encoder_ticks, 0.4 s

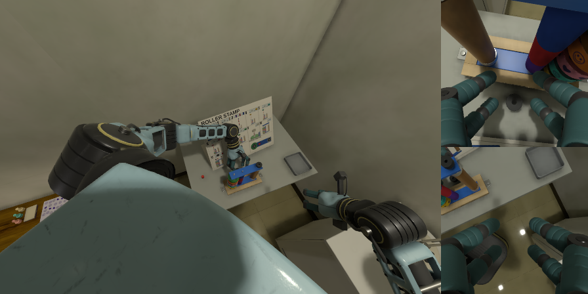R joints 16 45 -38 135 -142 87 -67, 394 -123 283, 34 24 -91, 57 -82 0, 32, tips 19 -24 131, 19 24 131, -19 24 131, -19 -24 131. L joints 31 36 -57 66 88 -67 -10, 416 167 68, -19 -52 -83, -94 34 0, 40, tips 19 28 131, 19 -28 131, -19 -28 131, -19 28 131. Torso joints 861. Base. Head 39 58. Camera 106 44 787, 41 34 -85, 63 -77 0
2226,2558,1619,3587,438,3037,1282,32,19,-24,131,19,24,131,-19,24,131,-19,-24,131,2399,2455,1395,2800,3046,1287,1931,40,19,28,131,19,-28,131,-19,-28,131,-19,28,131,861,0,0,2048,2496,2707

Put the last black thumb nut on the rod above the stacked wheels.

2227,2558,1619,3587,438,3037,1282,33,19,-24,131,19,24,131,-19,24,131,-19,-24,131,2400,2380,1395,2654,3048,1310,1841,40,19,28,131,19,-28,131,-19,-28,131,-19,28,131,861,0,0,2048,2495,2707
